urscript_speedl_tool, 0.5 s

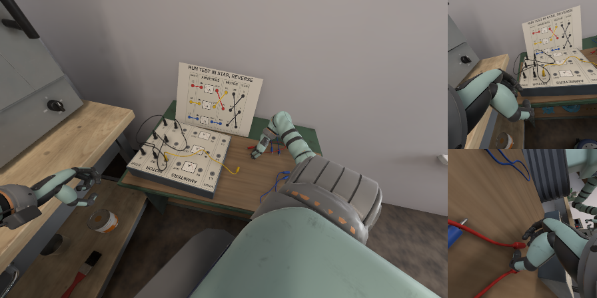R 214 590 441, -34 93 15, -42 -1 -91, 16, tips 14 19 91, 14 59 92, 6 36 62. L -261 381 143, 46 88 11, 24 0 -97, 11, tips 14 -22 90, 14 -57 92, 6 -36 62. Base. Head -46 46. Camera 606, 9 79 61, 99 -11 0

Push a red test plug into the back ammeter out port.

speedl(in_tool([0.005, 0.000, 0.013, 0.00, 0.01, 0.00]), a=5) # right
rq_move(208) # right
set_thumb([0.000, 0.005, -0.001]) # right
set_index([0.000, -0.004, 0.000]) # right
set_middle([0.000, 0.000, 0.000]) # right
speedl(in_tool([0.000, 0.000, 0.000, 0.00, 0.00, 0.00]), a=5) # left
rq_move(219) # left
set_thumb([0.000, 0.000, 0.000]) # left
set_index([0.000, 0.000, 0.000]) # left
set_middle([0.000, 0.000, 0.000]) # left
set_base([0.000, 0.000, 0.000])
set_head([0.00, 0.00])
